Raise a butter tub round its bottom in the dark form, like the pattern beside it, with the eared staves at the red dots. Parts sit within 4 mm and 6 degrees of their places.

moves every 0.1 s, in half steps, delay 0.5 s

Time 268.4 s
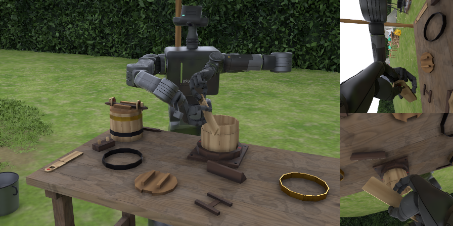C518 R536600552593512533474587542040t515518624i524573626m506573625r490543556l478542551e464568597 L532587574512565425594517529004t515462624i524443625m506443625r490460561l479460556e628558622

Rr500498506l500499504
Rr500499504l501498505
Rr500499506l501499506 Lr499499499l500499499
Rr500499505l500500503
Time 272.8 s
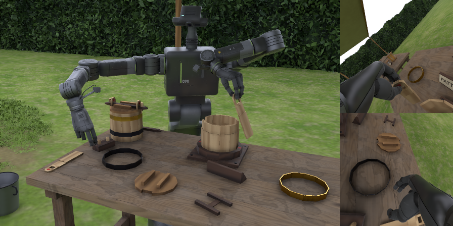C518 R412632569500593536551531420054t515512624i524581626m506581625r490540566l479539560e399571646 L571588580531592474442540571004t515462624i523444625m506443626r490457556l478458551e617535624

R452514513474470500500 L521506509500478523500e515482520
R456516511474470500500 L519506508499478524500e515484520
R461516510474468500500 L518504506499478524500e519492518
R464516510474468500500 L516504505497480523500
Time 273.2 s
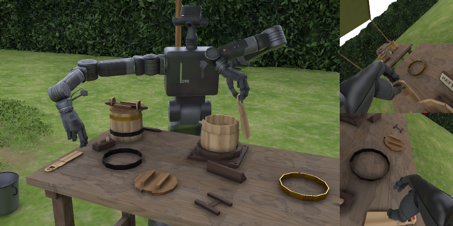C518 R401635570495598520566518427054t515512624i524581626m506581625r490540566l479539560e398572650 L575589581521595479427530562004t515462624i523444625m506443626r490457556l478458551e619532627

R467514510476472499500 L516506505496480522500
R481506505483482499500 L512502504499488514500
hold
R502498501 L502498501500500500500
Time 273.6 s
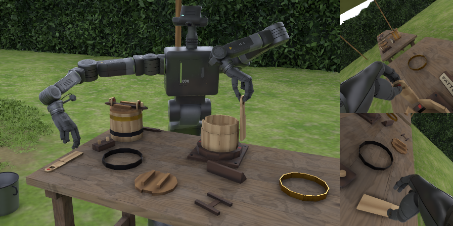C518 R390639571494600499582504443054t515512624i524581626m506581625r490540566l479539560e397574653 L578591582506598480413515547004t515462624i523444625m506443626r490457556l478458551e624528632

hold
hold
hold
hold
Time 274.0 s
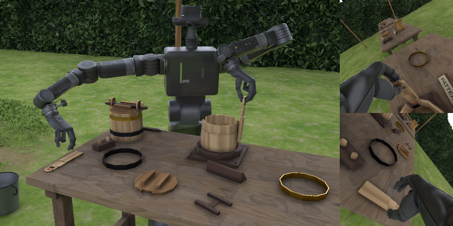C518 R385642572496599486589497455054t515512624i524581626m506581625r490540566l479539560e397575652 L580592583498598479408506539004t514462624i523444625m506443625r490457556l478458551e628530634

R504496501
R506496502 L503498502
hold
hold
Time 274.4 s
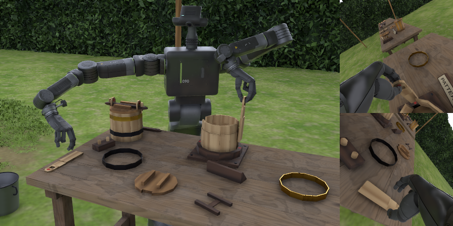C518 R385642572496599486589498455054t515512624i524581626m506581625r490540566l479539560e397575652 L580592583498598479408507539004t514462624i523444625m506443625r490457556l478458551e628530634

R502496501
hold
R503516500 L500506503500498500500
R502552497502498501500 L499516504503496500500
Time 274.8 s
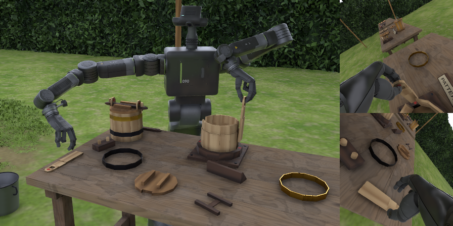C518 R386642572495599486589498455054t515512624i524581626m506581625r490540566l479539560e397575653 L580592583498598479408507539004t514462624i523444625m506443625r490457556l478458551e628530634

R501570496 L498522506
R501560496 L496522505503498500500
R501538498t500506500i500494500m500494500 L493520505502500501500
R502522504t500512500i500489500m500489500 L492514507
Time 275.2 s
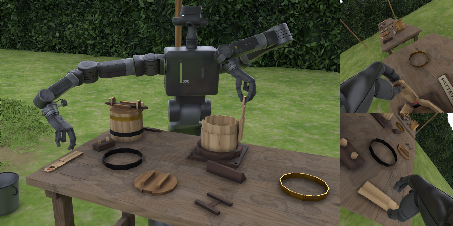C518 R386643572496599486589498455054t515512624i524581626m506581625r490540566l479539560e397576652 L580592583498598479408507538004t514462624i523444625m506443625r490457556l478458551e628530634

R502510504t500512500i500488500m500488500 L491512508
Rt500510500i500494500m500495500 L490514510
R500502503t501501500i500498500m500498499 L491518505
R500502503502500501500t501506499i499497499m500496498r500500499l500500499 L495518503t501490497m500506497
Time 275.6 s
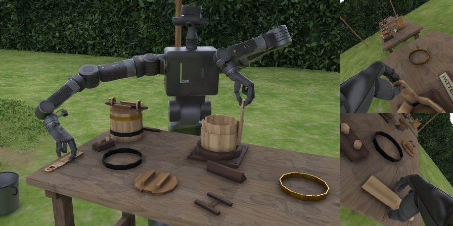C518 R385655571495599487590498455054t515512624i524581626m506581625r490540566l479539560e399580647 L579597584499598481407506537004t514462624i523444625m506443625r490457556l478458551e627532632

Rt501510498i499495499m500494498r500500497l500500497 L498516503
Rt501512498m500494498 L498512503498500496500
R500490503t501512498i500493499m500493498r500500497l501500497 L495508503497500495500
R500470503r500500497l501501498 L492504504498500493500
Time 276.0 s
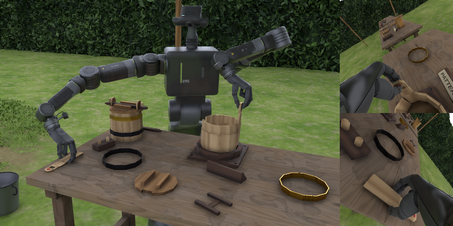C518 R386656571496599486589498455040t514519625i524573626m506574626r490540566l479539560e400581646 L577600585498598481407506537004t514462624i523444625m506443625r490457556l478458551e625533630

R500456503l501501498 L493502505
R503458502i499494499r500500497l500500498 L499500504498500496500
R503470502 L505498504498500499500
Rr500501497l500500498 L503498502
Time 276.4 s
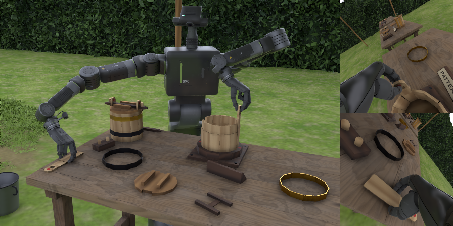C518 R386656571495599487589498455039t515519625i523573626m506573626r490540563l479539557e400581646 L576603585500598480408508537004t515462625i523444625m506443625r490457556l478458551e623534628

hold
hold
Rr499501498l500501499
R502496501
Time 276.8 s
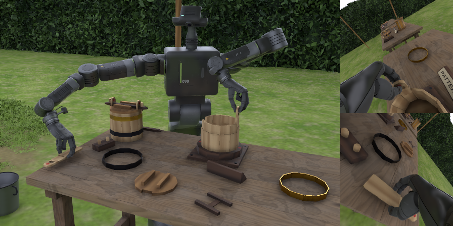C518 R386650571495599487589499455039t515519625i524573626m506573625r490540560l479540554e399579649 L575604586504598479408511537004t515462625i523444625m506444625r490457556l478458551e620534626

R506494502497498500500 L503500502
R525480504490488503500r500502499l500501499 L503510502e492500497
R547466509481478505500 L503522502t501492497i499505498m500504498e488504493
R563458511475474506500 L503522502501500498500t500497499i500502499m500501499e489506491
R574458512474472507500 L503514502t500501500i500499500m500499500e493508492
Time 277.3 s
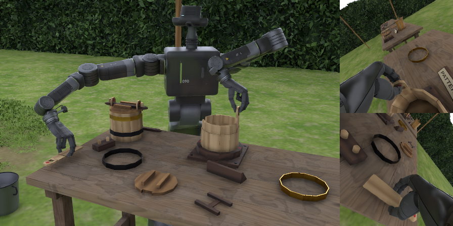C518 R386649571495599487589499455039t515519625i524573626m506573625r490541557l479540552e398578649 L575604586503598479408511537004t515462625i523444625m506444625r490457556l478458551e620534626

R583460511475470506500 L502506501t500501500i500498500
R591462513473470505500 Lt500502500i500498500m500498500
R599464514475470503500 Lt500502500i500497500m500497500
R604466513476470501500 L502494501t500506500i500495500m500494500r500501501l500501501
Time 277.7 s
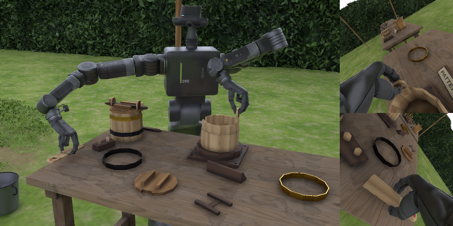C518 R392645571495597478594497465039t515519625i524573626m506573625r490543556l478542551e395575657 L575607586504598479408511537004t515463624i523444625m506444625r490457556l478458551e619535625

R605468512479472501500 L502470501t500506500i500494500r500503503
R607472510479472501500 L498446499m500496500r500502506l501502505
R607472510479472501500 L484440485508504509500t501502500l500501503
R607474510482474501500 L465448470519510518500r500500503l501501506
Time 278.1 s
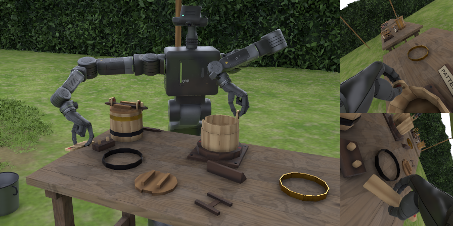C518 R409637573497591459599497486039t515519625i524573626m506573625r490543556l478542551e393571667 L575609586504598479408511537008t514465625i523442625m506441625r490457556l478458551e619536625

R608476508482474501500 L449462455524514524500r500500502
R606478507482474501500 L438474446524516524500r500500502l501501504
R606480507482472501500 L432482444521518524500r500500502e463514476
R609480507483472502500 L425486446519520525500r500500502e459516475
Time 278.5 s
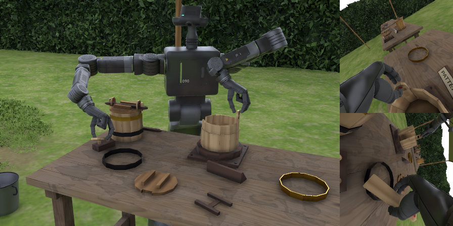C518 R428631575504584447600497504039t515519625i524573626m506573625r490543556l478542551e393570669 L575603586504598479408511537019t514470625i523436625m506436625r490460559l478459553e620533626

R609480507483472502500 L422490457517522526500r500500502e457520474
R608480508483472502500e510510449 L423490465516522528500
R606480507482470501500e516506441 L425492472515522527500
R606480507482468501500 L426494478513522528500
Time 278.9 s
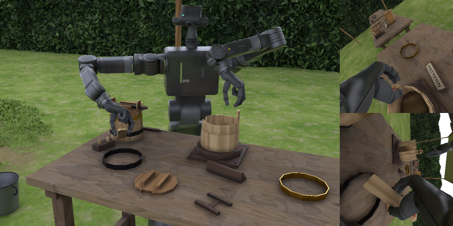C518 R451626576515576437597500523039t515519625i524573626m506573625r490543556l478542551e393570667 L564595578488599495411492545021t515471625i523435625m506435625r490460563l479461559e618534625

R599482507482466504500 L430498486513520528500
R595484506482464504500 L436502491512520530500
R580484505482466504500 L445506495511520529500
R563486504485468503500 L454508500509520527500
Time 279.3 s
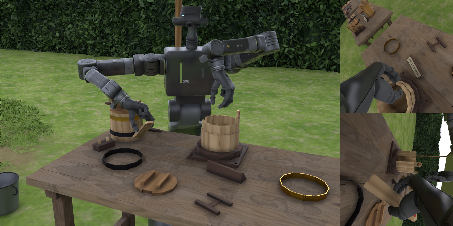C518 R473623577527569432591506542039t515519625i524573626m506573625r490543556l478542551e395573659 L547593568471595512422469555021t515471625i523435625m506435625r490460566l479461560e609538620

R538490504490480503500 L470504502506512518500
R515494504 L492500501502504507500
hold
hold
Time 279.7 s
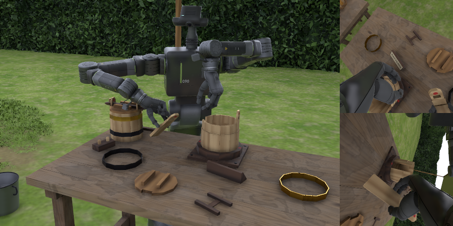C518 R495619578542560432578514561039t515519625i524573626m506573625r490543556l478542551e400575645 L532592565455585526440449562021t515471625i523435625m506435625r490460566l479461560e602544615

hold
L493518509502500501500
L482534516503502502500t500497500i500502500m500503500
L480536520t500494500i500505500m500505500
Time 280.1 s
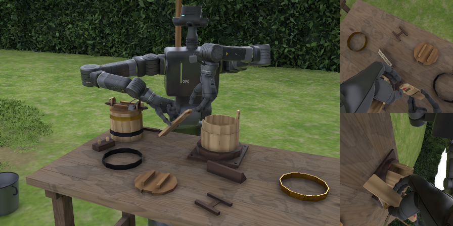C518 R504617579551556435568520571039t515519625i524573626m506573625r490543556l478542551e404577638 L525593564448578535453439564021t515471625i523435625m506435625r490460566l479461560e600549613

L485524516
L491512511t500495500i500505500m500505500e497500498
L497506508t500495500i500505500m500505500e494496501
Lt500495500i500505500m500505500
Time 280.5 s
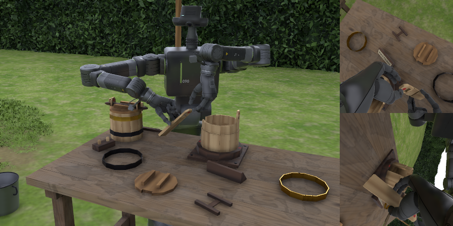C518 R504617579551556435568520571039t515519625i524573626m506573625r490543556l478542551e404576638 L524594565447577535453439564021t515471625i523435625m506435625r490460566l479461560e600550613

Lt500499500i500505500m500505500
R502498501 Lt500496498i500501499m500501499
Lt500491497i499502499m499502498r500500499l500500499
Lt501486495i499503498m499504497r500500497l500500497
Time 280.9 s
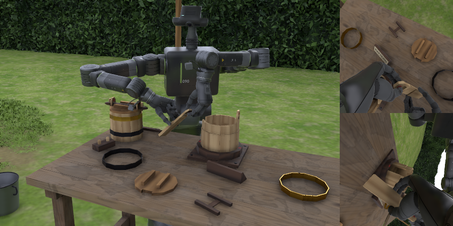C518 R503617579551556435568520571039t515519625i524573626m506573625r490543556l478542551e404576638 L520601568447577536454438564008t515465625i523441625m506441625r490460566l479461560e599552612

Rt500509498i500496499m500495499 Lt501488496i499505498l501500497
Rt500503500i500499500m500498500 Lr500500497
Rt500499500i500501500m500501500 Lt501490497r500500497l501499497
Rt500499500i500501500m500501500
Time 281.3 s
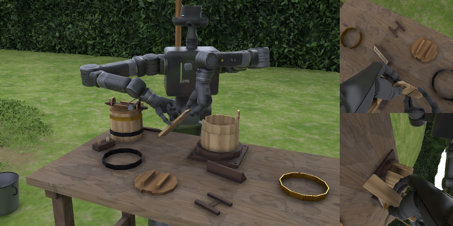C518 R503617579551556435568520571039t515519625i524573626m506573625r490543556l478542551e404576638 L520601568447577537454438564005t515464625i524444625m507444626r490460566l479461560e599552612

Rt500499500i500502500m500502500 Lr500500497l500500498
Rt500498500i500503500m500503500 Lr500500497l500500498
Rt500495500i500506500m500505500r500499501l500499501
Ri500506500m500506500r500500503l500500503
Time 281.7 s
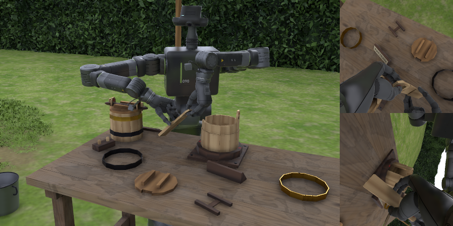C518 R503617579551556435568520571040t515518624i524573626m506573626r490543556l478542551e404576638 L520601568447577537454438564004t515462624i523443625m506443625r490460563l479461557e599552612

Rr500499505l500499504 Lr499499498l500499499
Rr500497505l501497504
Rr500498505l501498505
Rr500499504 Lt501488496m500504499r500498499l500499499
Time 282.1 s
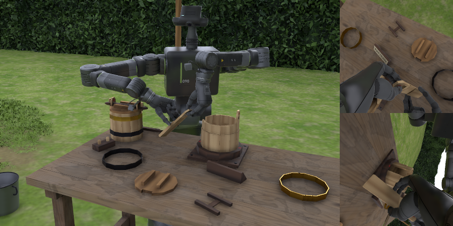C518 R503617579551556435568520571045t515516625i524576626m506577626r490543556l478542551e404576638 L520601568447577537454438564004t515462624i523444625m506444625r491460559l479460553e599552612

R499496504
R491484518499498502500r500500502l500500502 L506500505498496496500
R481474531499500502500 L514502511496492489500
R480476525503506502500r500500501 L521498529492486481500
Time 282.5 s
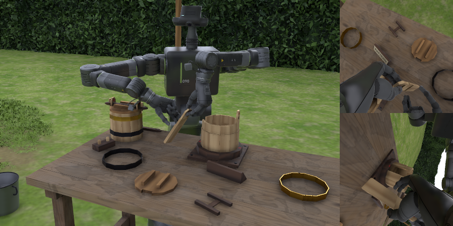C518 R503617579551556435568520571054t515512625i524581626m507582626r490541561l478539556e404576638 L520601568447577536454438564004t515463625i523444625m506444624r490459557l479459552e599552612

R487486513507510501500 L525494550490482474500
R492492504510512500500 L525486565488480470500
R493494499510512500500 L524480573488480470500
R491492498508512499500 L522474579489482469500e484440520
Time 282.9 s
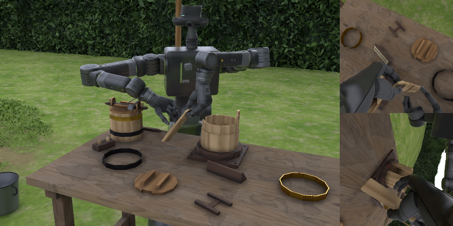C518 R503616580551556435567520571055t515512625i524581626m507582626r490540565l478539559e403576639 L520601568448577536453439563004t515463625i523444625m506444625r490458556l478458551e599552612

R493492499507512498500 L521470577489482469500
R496492502505510497500 L518466575490482467500
R499494502502506497500 L517468569490482467500
L517474559490484467500e448444528
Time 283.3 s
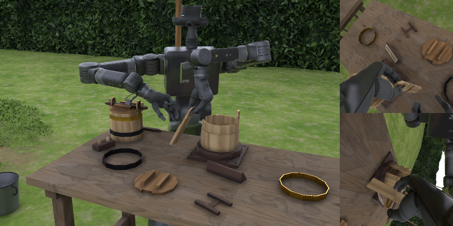C518 R499613583547559435572518568055t515512625i524581626m507582626r490540566l478539560e400574644 L525601576458587525436452560004t515463624i523444625m506444625r490458556l478458551e600545615

L517480549490484467500
L519488538492484465500e446478514
L518496529492484468500e452496503
L513500515495490481500e469500501
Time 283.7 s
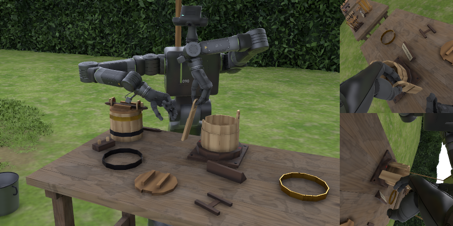C518 R497612583542562434577513562055t515512625i524581626m507582626r490540566l478539560e400574645 L530595593479597511418476553004t515462624i523444625m506444625r490458556l478458551e594530620

hold
hold
hold
hold
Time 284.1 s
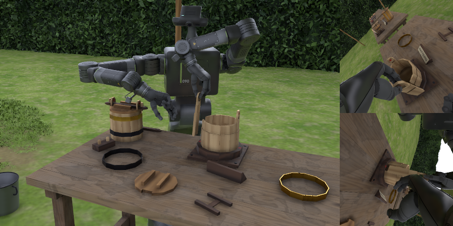C518 R497612583542562434578512562055t515512625i524581626m507582626r490540566l478539560e400574645 L534592601499600503411498545004t515462624i523444625m506444625r490458556l478458551e586524623

L498510503502500497500
L498522503e490526484
L503524500502500497500e496534479
L510518497e504528482
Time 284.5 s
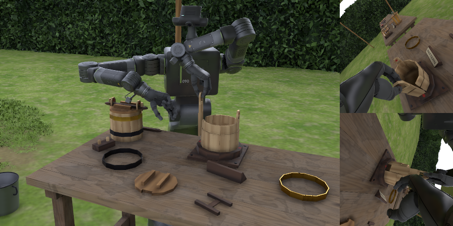C518 R497612583542562434578512562055t515512625i524581626m507582626r490540566l478539560e400574645 L535592603508600501409507541004t515462624i523444625m506444625r490458556l478458551e583524623

L512514497
L514514498498500499500
L514514498
L512514497e503496502
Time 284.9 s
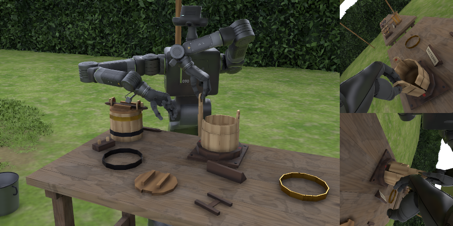C518 R497612583542562434578512562055t515512625i524581626m507582626r490540566l478539560e400574645 L535595603509600503409507541004t515462624i523444625m506444625r490458556l478458551e582528621

L510516497e500496503
L506516499e498502499
L506516499502500504500e504508495
L508510499502500507500
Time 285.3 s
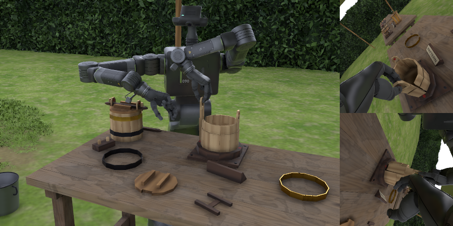C518 R497612583542562434578513562055t515512625i524581626m507582626r490540566l478539560e400574645 L537598602511599503409509541004t515462624i523444625m506444625r490458556l478458551e583531619

L511506499502500507500
L511502499502500507500e512492504
Le503490505
L503498500
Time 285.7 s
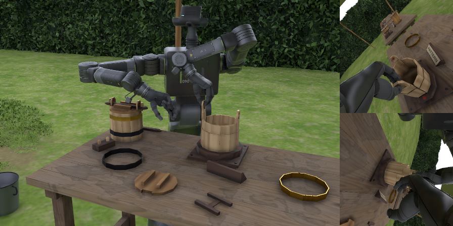C518 R497612583542562434578512562055t515512625i524581626m507582626r490540566l478539560e400574645 L538602601510599503409508541004t515462624i523444625m506444625r490458556l478458551e584531619

hold
hold
hold
Rt505503500i500504500
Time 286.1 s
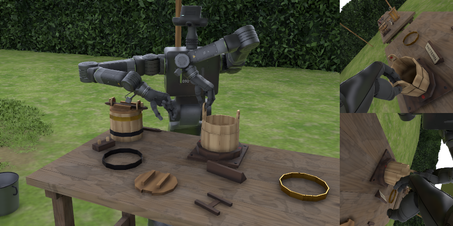C518 R497612583542562434578512562055t515512625i524581626m507582626r490540566l478539560e400574645 L540604601506600505409504541004t515462624i523444625m506444625r490458556l478458551e586531619

Rt531518498i501519498m500511501r500499507l501500501
Rt551541486i502541488m499534499r499507532l500500514
Rt548561468i502547480m499555488r494547553l492523540
Rt518568456i501539476m498555477r494592532l482564536
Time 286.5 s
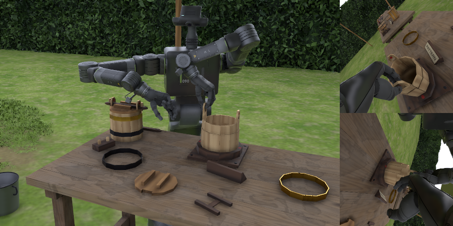C518 R497612583542562434578512562055t515512625i524581626m507582626r490540566l478539560e400574645 L540604601505600505409503541004t515462624i523444625m506444625r490458556l478458551e587530620

Rt488556461i501521483m498536478r494590501l482577512
Rt485529479i500510490m499514489l488555489
Rt491508495i499501500m500502498l497520488
Rt498492508i493478518m499477516r500495504l499503497
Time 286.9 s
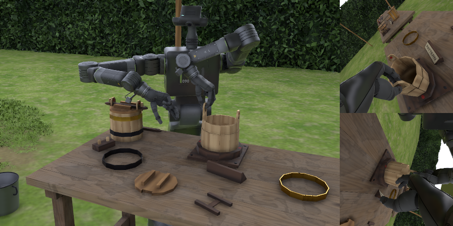C518 R497612583542562434578512562056t558538618i526612620m506606627r489541588l479538569e400574645 L540604601505600505409503541004t515462624i523444625m506444625r490458556l478458551e587530620

Rt494479513i490445530m499431519r502457517l502481510
Rt483466512i493420522m501403487r505414498l511440506
Rt471458501i498430507m503422457r506416460l516427478
Rt472464494i500459497m503464457r505450451l513448461 Lt500489496m500505497
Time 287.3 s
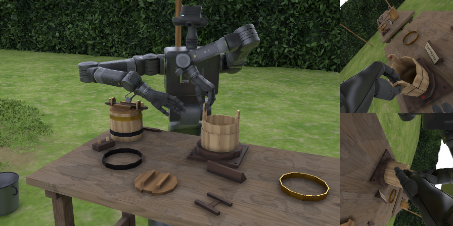C518 R497612583542562434578512562030t559602575i526642598m504651605r483639604l460616592e400574645 L540604601505600505409503541004t515462624i523444625m506444625r490458556l478458551e587530620

Rm501492479r502487468l508483464
Rt490488498i500495498m500498493l503498484
Rt496497497m500500495r500500494l501500494
R497500500504506498500t499499498m500500496 L503506502
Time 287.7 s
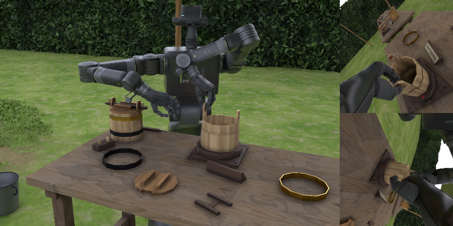C518 R497612583542562434578512562000t542569588i517564628m505551600r488553602l469556596e400574645 L540604601505600505409503541004t515462624i523444625m506444625r490458556l478458551e587530620

R490504500510516497500t499500498i500502501 L503518502
R480508500515522497500i500502501r500500499 L502522501t500495498i500503499m500503499e497524488
R476508499518524496500t499501498 L502518501t500501500i500501500m500501500e499522489
R471510498518524496500t499501498 L502510501i500499500m500499500e498514493
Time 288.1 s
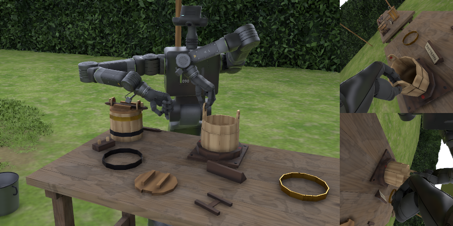C518 R497612583542562434578512562000t523544583i517547624m506543577r490540569l477539561e400574645 L540604601505600505409503541003t515462624i523444625m507443625r490458556l478458551e587530620

R470512497517524498500 Lt500501500i500498500m500498500
R465514496517524498500 Lt500501500i500497500m500497500
R464514494518524496500 Lt500502500i500497500m500497500
R461514495518524496500 L502484501t500506500i500494500m500494500r500500503l500501501
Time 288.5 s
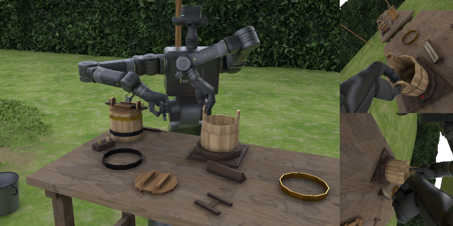C518 R493614582535568435586505551000t522544581i517548625m506543575r490540567l477539560e398573648 L540608601505600505409503541005t515463624i524444625m507443625r490458556l478458551e587534618

R460514496515524497500 L502458501t500506500r500501504l501502505e497462520
R457514494517524498500 L513442500500508500500r500503504l500501504e506434538
R454514494517524498500 L530448501500524503500r500501505l500501503e530428546
R454516494517524498500 L548460500502536504500i500499500r500501505l500500502e562452538
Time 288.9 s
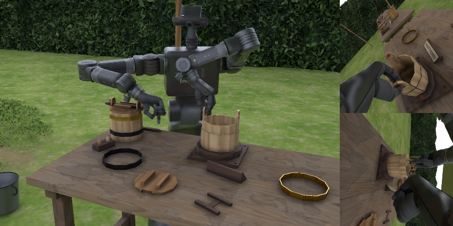C518 R486617581527574438592499538000t521544580i517548625m506543575r490540567l477539560e397573651 L540608601505600505409503541009t515465624i524441625m507441625r490458556l478458551e587534617

R452516493517524498500 L562466495502538504500e585472531
R451516492517524498500 L569472493502538504500l500500502
R449516490517524498500 L573474491502538504500r500500502
R448518492520524498500 L575482492502540504500l500500502
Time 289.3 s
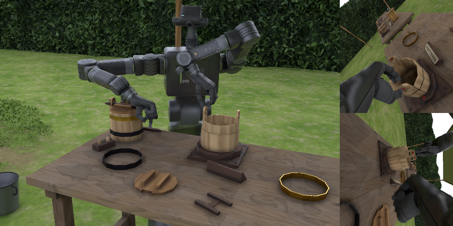C518 R475621580517582445598492519000t521544580i517548625m506543575r490540567l477539560e395572657 L542599600505600505412502547020t515471624i524436625m507435625r490460561l478460555e589524624

R446518491518524499500 L576486494500540503500
R448518492517524498500 L578492495500538500500l501500501
R449518490517524498500 L576498494500538500500
R449518490520524498500 L576502494502538501500
